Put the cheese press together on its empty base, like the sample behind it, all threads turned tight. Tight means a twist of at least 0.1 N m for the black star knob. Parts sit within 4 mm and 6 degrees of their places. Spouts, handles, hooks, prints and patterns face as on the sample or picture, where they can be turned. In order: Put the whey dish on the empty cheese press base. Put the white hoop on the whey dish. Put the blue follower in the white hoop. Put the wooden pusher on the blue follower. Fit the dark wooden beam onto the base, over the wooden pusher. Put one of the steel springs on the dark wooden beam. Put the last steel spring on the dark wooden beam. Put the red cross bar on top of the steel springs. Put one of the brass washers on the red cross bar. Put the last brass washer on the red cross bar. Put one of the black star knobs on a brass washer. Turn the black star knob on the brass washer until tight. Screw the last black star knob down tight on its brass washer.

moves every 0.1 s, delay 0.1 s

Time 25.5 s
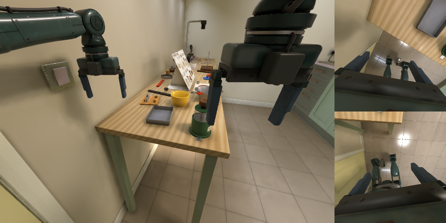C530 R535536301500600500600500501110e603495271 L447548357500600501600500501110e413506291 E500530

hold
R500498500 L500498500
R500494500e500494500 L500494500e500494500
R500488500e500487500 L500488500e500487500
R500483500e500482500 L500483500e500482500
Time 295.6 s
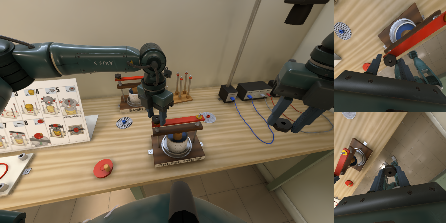C542 R565557300500600500587499451034e626519259 L491585332500600501578501437047e419526310 E505542

L500500500500459500500
L500500500500451500500
L500500500500449500500
L501500500500448500500e501492499
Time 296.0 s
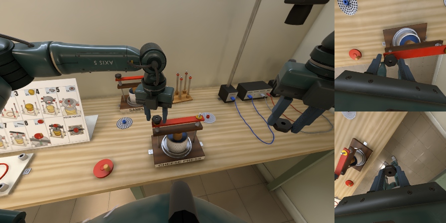C542 R565557300500600500587499451034e626519259 L491585332499600501600501501047e419525309 E505542

L501500500500448500500
L500500500500449500500
L499500500500449500500
L499500500500448499500e500493498
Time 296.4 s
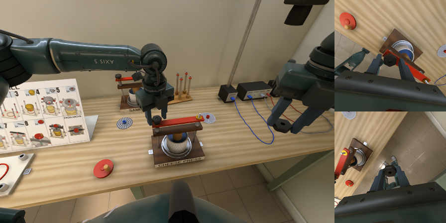C542 R565557300500600500587499451034e626519259 L491585332499600500570500571047e419523309 E505542

L500500500500448499500
L500499500500449500500
L500500500500449500500
L500500500500448500500e502491498
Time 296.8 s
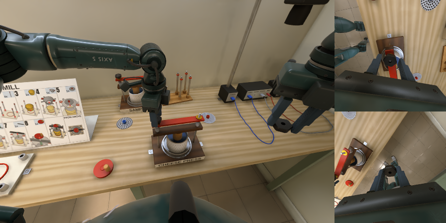C542 R565557300500600500587499451034e626519259 L491585332500600500499500600047e419520308 E505542

L500500500500448500500
L501500500500449500500
L500500500500449500500
L500499500500449500500
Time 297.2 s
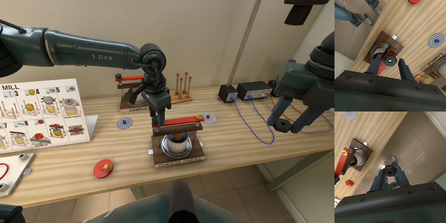C542 R565557300500600500587499451034e626519259 L491585332500600501429500570047e420517308 E505542

L500500499500449500500e505490498
L500500500500448500500
L500500500500448500500
L500500500500449500500
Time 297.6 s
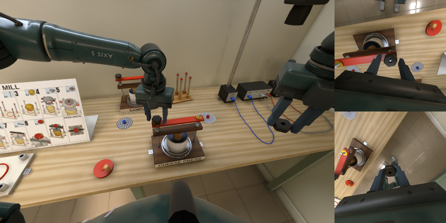C542 R565557300500600500587499451034e626519259 L491585332500600501400500499047e421513307 E505542

L500500500500449500500
L500500500500449500500e506487496
L500500500500449500500
L500500500500448500500
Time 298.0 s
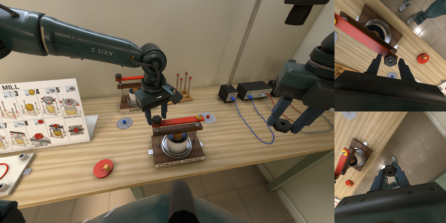C542 R565557300500600500587499451034e626519259 L491585332500600501429501429047e424508305 E505542

L500500500500452500500
L500500500500470500500
L500500500
hold
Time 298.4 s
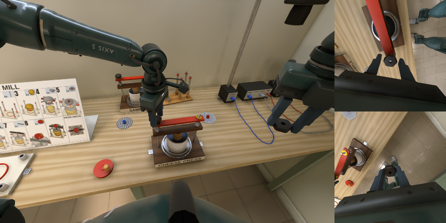C542 R565557300500600500587499451034e626519259 L491585332500600501468501405047e425506304 E505542

hold
L500500500500500500483
hold
L499500500
hold
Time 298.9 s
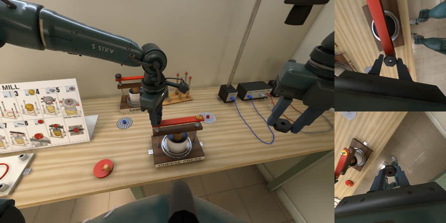C542 R565557300500600500587500451034e626519259 L491585332500600501468501405034e425506304 E505542

hold
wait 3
L499500500500512501500
L499500500500533501500
L499500500500546500500
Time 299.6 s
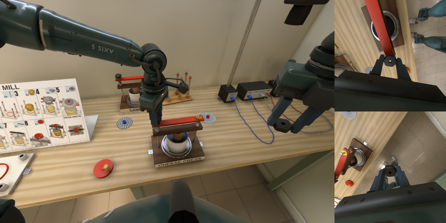C542 R565557300500600500587500451034e626519259 L491585331499600501455501410033e424507305 E505542

L499500500500551500500
L499500500500552501500
L499500500500552501500e498506502
L499500500500551501500
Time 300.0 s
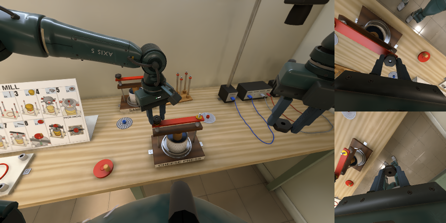C542 R565557300500600500587500451034e626519259 L491585331500600501406500467033e422511306 E505542

L499500500500551501500
L499500500500552501500
L499500500500552501500
L499500501500552501500
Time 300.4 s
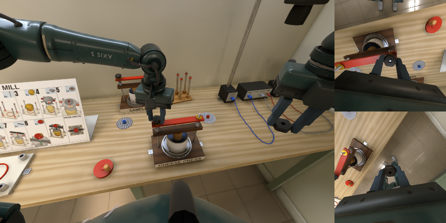C542 R565557300500600500587500451034e626519259 L491585331500600501410499543033e420516307 E505542

L499500501500552501500e500506502
L499500500501551501500
L499500500501551501500
L499500500500552501500
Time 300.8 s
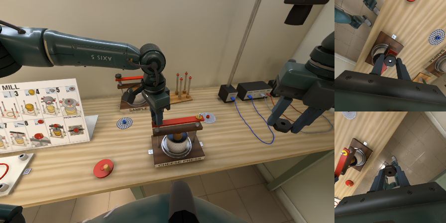C542 R565557300500600500587500451034e626519259 L490585331501600501466499594033e419519308 E505542

L500500500501552501500e500504501
L500500500501551501500
L500500500500551501500
L500500500500552501500
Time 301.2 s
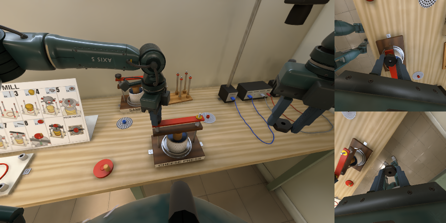C542 R565557300500600500587499451034e626519259 L491585331500600501543499590033e419522309 E505542

L500500500501552500500
L499500500500552500500e500504501
L499500500500551501500
L500500500500551501500
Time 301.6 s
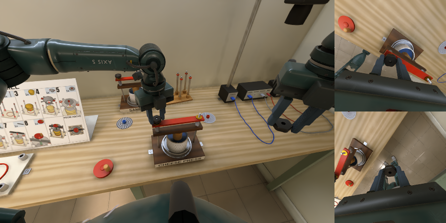C542 R565557300500600500587500451034e626519259 L491585331501600501594499533033e418524309 E505542

L500500500500552501500
L499500500500552500500e501503501
L499500500500551501500
L499500500500540501500
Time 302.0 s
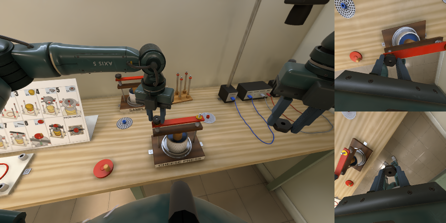C542 R565557300500600500587500451034e626519259 L491586331501600501590500457033e418527309 E505542

L499500500500519501500
hold
L499500500500500500500
hold
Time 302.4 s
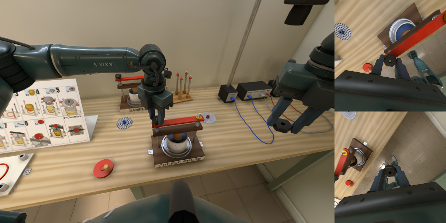C542 R565557300500600500587500451034e626519259 L491586331500600500576500435033e418527310 E505542

hold
L499500500500500501514
hold
hold
L499501500500496501500
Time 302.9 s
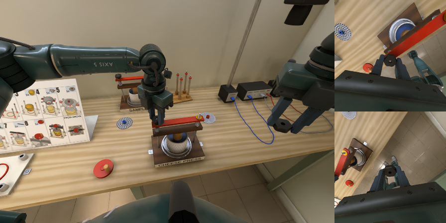C542 R565557300500600500587500451034e626519259 L491586331500600500576500434033e418527310 E505542

L499501500500478501500
L499500500500458501500
L500500500500450501500e502492499
L501500500500449500500
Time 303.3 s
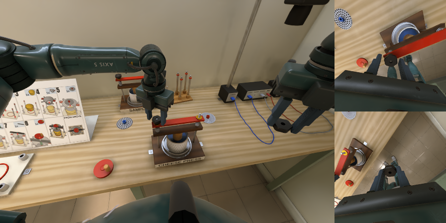C542 R565557300500600500587499451034e626519259 L490586331499600500596501472047e419526309 E505542

L501499500500448500500
L500500500500448500500
L500500500500448500500
L500500500500448500500e500492498
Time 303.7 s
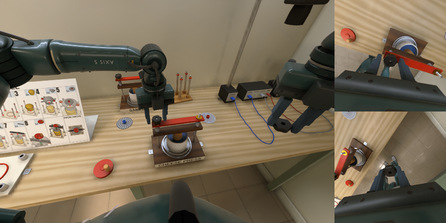C542 R565557300500600500587499451034e626519259 L490586331499600500588501548047e419524309 E505542

L500500500500449500500
L500500499500449500500
L500500500501448500500
L500500500501448500500e501492498
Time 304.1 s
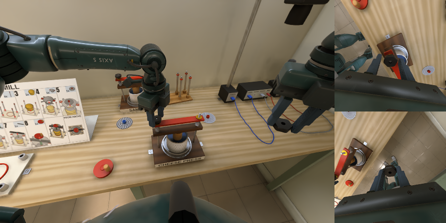C542 R565557300500600500587499451034e626519259 L490586331500600500528500596047e419521309 E505542

L500500500500449500500
L501499500500449500500
L500500500500448500500
L500500500500448500500e502491498
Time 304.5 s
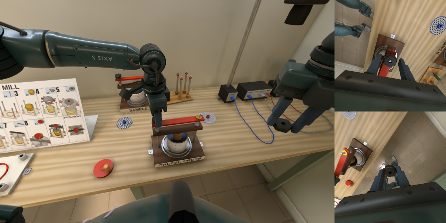C542 R565557300500600500587499451034e626519259 L491586331500600500452500588047e420518308 E505542

L500500500500449500500
L500500500500449500500
L500500500500448500500e503490497
L500500500500448500500
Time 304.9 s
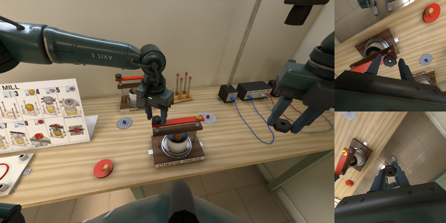C542 R565557300500600500587499451034e626519259 L490586332500600501404500528047e421514307 E505542

L500500500500449500500
L500500500500449500500
L500500500500448500500e505488496
L500500500500448500500
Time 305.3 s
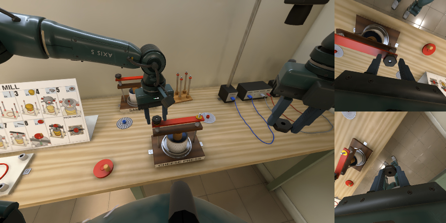C542 R565557300500600500587499451034e626519259 L491586332500600501412501452047e423509305 E505542

L500499500500448500500
L500500500500452500500
L500500500500470500500
hold
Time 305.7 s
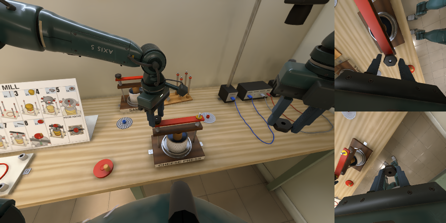C542 R565557300500600500587499451034e626519259 L491586332500600501466501406047e425505304 E505542

hold
hold
L500500500500500500483
hold
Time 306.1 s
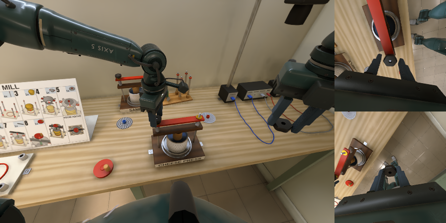C542 R565557300500600500587499451034e626519259 L491585331500600501469501405045e425505304 E505542

hold
hold
hold
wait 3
L500501500500512500500
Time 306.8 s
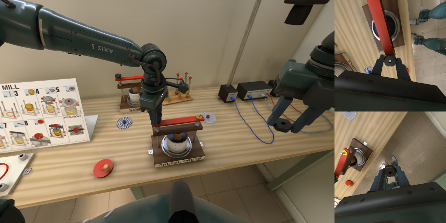C542 R565557300500600500587499451034e626519259 L491585331500600501469501405033e425505304 E505542

L500501500500533501500
L500501500500547501500
L500501500500551500500
L500501500500552500500e496508503
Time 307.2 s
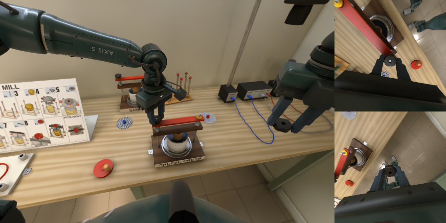C542 R565557300500600500587500451034e626519259 L491585332500600501420501440033e423509306 E505542

L500501500500552500500
L500501500500552500500
L500501500500551500500
L500501500500552500500
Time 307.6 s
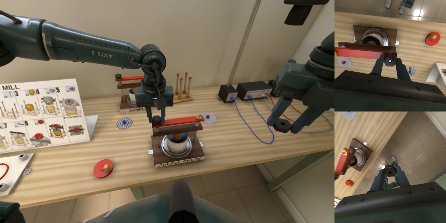C542 R565557300500600500587500451034e626519259 L491586332500600501401500514033e421514307 E505542

L500501500500552500500
L500501500500552501500e498505501
L500501500501551501500
L500501500500551500500
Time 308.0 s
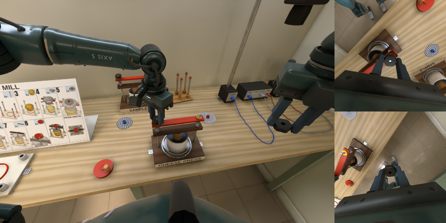C542 R565557300500600500587499451034e626519259 L491586332500600501440499580033e420517308 E505542

L500501500500552500500
L500501500500552500500
L500501500500552501500e498505501
L500501500501552501500
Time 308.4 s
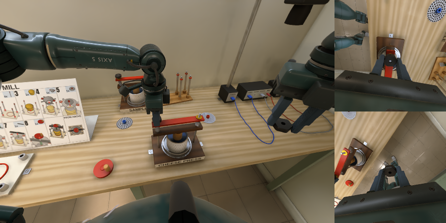C542 R565557300500600500587500451034e626519259 L491586331500600501515499599033e419520308 E505542

L500501500500552500500
L500501500500551500500
L500501500500551500500e500504501
L500501500500552500500
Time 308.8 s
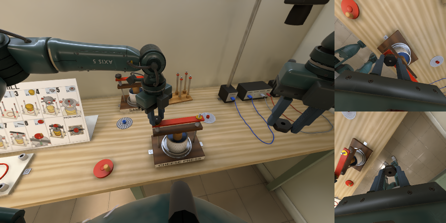C542 R565557300500600500587499451034e626519259 L491586331500600500580499560033e419523309 E505542

L500501500500552500500
L500501500500552501500
L500501501501552501500
L500501501500552500500e501503501
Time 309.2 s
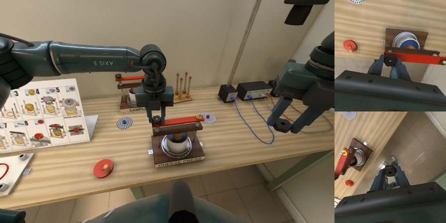C542 R565557300500600500587499451034e626519259 L491586331500600501599500485033e419526310 E505542

L500501501500551500500
L500501500500540500500
L500501500500519500500
hold
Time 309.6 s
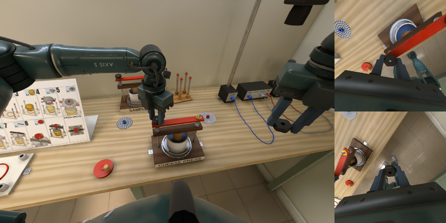C542 R565557300500600500587499451034e626519259 L491586331500600500576500435033e418527310 E505542

hold
L500501501500500500515
hold
L500500500
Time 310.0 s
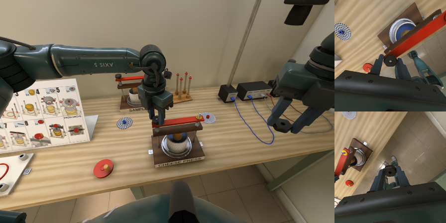C542 R565557300500600500587499451034e626519259 L490586332500600501576500435046e418527310 E505542

L500499500500496501500
L500499500500478501500
L500500500500459500500
L500500500501450500500e501494499
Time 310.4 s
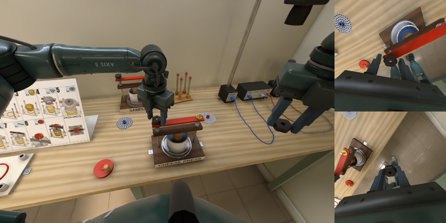C542 R565557300500600500587500451034e626519259 L490586332499600500593501462048e419527310 E505542

L500500500501449500500
L501500500500449500500
L500500500500448499500e501494499
L500500500500448500500
